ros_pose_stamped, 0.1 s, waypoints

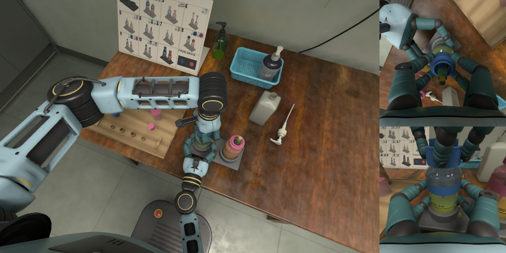R 446 -2 74, 99 11 -11, 11 -99 0, 52, tips 19 -32 131, 19 36 131, -19 36 131, -19 -32 131. L 454 -3 145, 0 1 -100, 77 63 1, 27, tips 19 21 130, 19 -22 131, -19 -21 130, -19 23 131. Base. Camera 211 -41 711, 39 14 -91, 36 -93 1
right_pose: {position: {x: 0.4463, y: -0.0018, z: 0.0738}, orientation: {x: -0.742, y: -0.042, z: -0.668, w: 0.037}}
right_gripper: {position: 0.0516}
right_thumb: {thumb_x: 0.0186, thumb_y: -0.0323, thumb_z: 0.1305}
right_index: {index_x: 0.0186, index_y: 0.0355, index_z: 0.1313}
right_middle: {middle_x: -0.0186, middle_y: 0.0357, middle_z: 0.1310}
right_ring: {ring_x: -0.0186, ring_y: -0.0323, ring_z: 0.1309}
left_pose: {position: {x: 0.4540, y: -0.0030, z: 0.1453}, orientation: {x: 0.427, y: 0.904, z: 0.003, w: 0.001}}
left_gripper: {position: 0.0272}
left_thumb: {thumb_x: 0.0193, thumb_y: 0.0215, thumb_z: 0.1302}
left_index: {index_x: 0.0186, index_y: -0.0219, index_z: 0.1307}
left_middle: {middle_x: -0.0186, middle_y: -0.0214, middle_z: 0.1304}
left_ring: {ring_x: -0.0186, ring_y: 0.0226, ring_z: 0.1306}
base: {forward: 0.0000, left: 0.0000, turn_left: 0.000}

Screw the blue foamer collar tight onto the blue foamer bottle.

right_pose: {position: {x: 0.4465, y: -0.0018, z: 0.0738}, orientation: {x: -0.742, y: -0.042, z: -0.668, w: 0.037}}
right_gripper: {position: 0.0378}
right_thumb: {thumb_x: 0.0185, thumb_y: -0.0050, thumb_z: 0.1219}
right_index: {index_x: 0.0186, index_y: -0.0065, index_z: 0.1155}
right_middle: {middle_x: -0.0186, middle_y: -0.0056, middle_z: 0.1157}
right_ring: {ring_x: -0.0186, ring_y: 0.0050, ring_z: 0.1162}
left_pose: {position: {x: 0.4542, y: -0.0027, z: 0.1444}, orientation: {x: 0.636, y: 0.771, z: 0.006, w: -0.001}}
left_gripper: {position: 0.0116}
left_thumb: {thumb_x: 0.0181, thumb_y: 0.0062, thumb_z: 0.1250}
left_index: {index_x: 0.0206, index_y: 0.0032, index_z: 0.1197}
left_middle: {middle_x: -0.0166, middle_y: 0.0036, middle_z: 0.1194}
left_ring: {ring_x: -0.0166, ring_y: -0.0028, ring_z: 0.1196}
base: {forward: 0.0000, left: -0.0003, turn_left: -0.001}
